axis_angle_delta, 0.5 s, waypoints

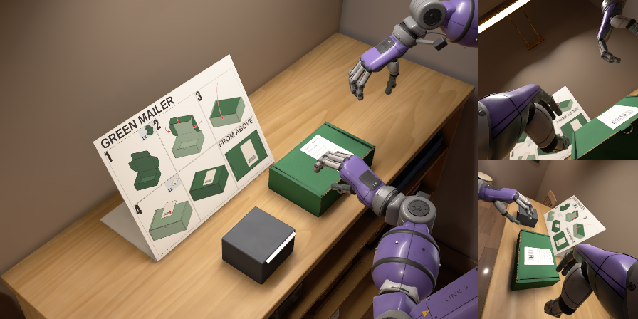R 555 -213 187, 0 0 -100, 65 76 0, 60, tips 15 10 125, 21 84 125, 4 85 126, -13 85 122. L 522 54 134, 78 -13 -62, -61 10 -79, 40, tips 14 -19 124, 21 -74 125, 3 -75 125, -12 -75 121. Base. Camera 150 934 1035, 42 -60 -68, -82 -58 0

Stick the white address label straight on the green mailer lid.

done
